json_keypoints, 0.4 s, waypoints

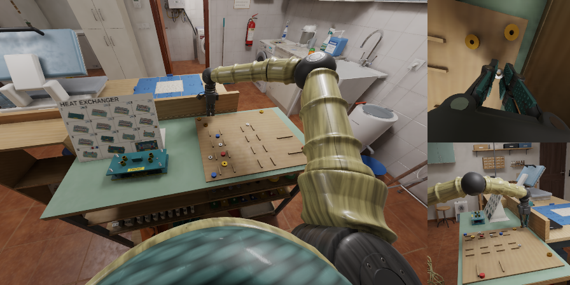R 887 -271 62, 0 1 -100, 98 -22 -1, 15. Base. Head -19 46. Camera 127 -28 596, 66 -23 -72, -33 -94 0
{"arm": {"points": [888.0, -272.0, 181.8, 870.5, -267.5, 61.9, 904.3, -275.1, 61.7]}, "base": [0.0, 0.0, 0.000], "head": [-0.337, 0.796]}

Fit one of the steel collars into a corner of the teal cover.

{"arm": {"points": [840.0, -214.5, 240.3, 825.0, -211.5, 120.4, 853.0, -217.9, 120.2]}, "base": [0.2, 0.1, 0.000]}
